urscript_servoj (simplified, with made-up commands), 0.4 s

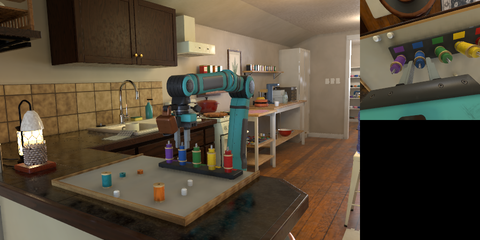R joints -24 -16 109 1 87 1, 436 197 106, 0 0 -100, -39 92 0, 31. Camera 1010 1173 337, -50 -86 -12, -86 51 -4
servoj([-0.4223, -0.2796, 1.9060, 0.0217, 1.5205, 0.0200])
rq_move(182)

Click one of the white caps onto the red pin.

servoj([-0.4205, -0.2679, 1.8879, 0.0208, 1.5255, 0.0185])
rq_move(173)
